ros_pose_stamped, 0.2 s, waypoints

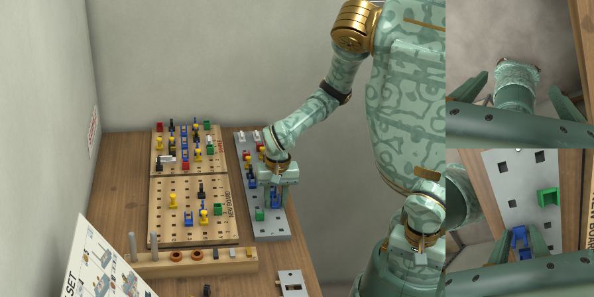R 165 -369 833, 0 0 -100, 59 -81 0, 34. L 346 42 899, 0 0 -100, 0 -100 0, 110. Base. Camera 1315 165 1774, -73 -45 -52, -52 85 0
right_pose: {position: {x: 0.1652, y: -0.3688, z: 0.8331}, orientation: {x: -0.950, y: -0.312, z: 0.002, w: 0.001}}
right_gripper: {position: 0.0339}
left_pose: {position: {x: 0.3455, y: 0.0425, z: 0.8993}, orientation: {x: -1.000, y: 0.000, z: 0.000, w: 0.000}}
left_gripper: {position: 0.1100}
base: {forward: 0.0000, left: 0.0000, turn_left: 0.000}

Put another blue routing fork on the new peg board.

right_pose: {position: {x: 0.1650, y: -0.3685, z: 0.8332}, orientation: {x: -0.950, y: -0.311, z: 0.002, w: 0.001}}
left_pose: {position: {x: 0.3456, y: 0.0424, z: 0.8995}, orientation: {x: -1.000, y: 0.000, z: 0.000, w: 0.000}}
base: {forward: 0.0000, left: 0.0001, turn_left: 0.000}
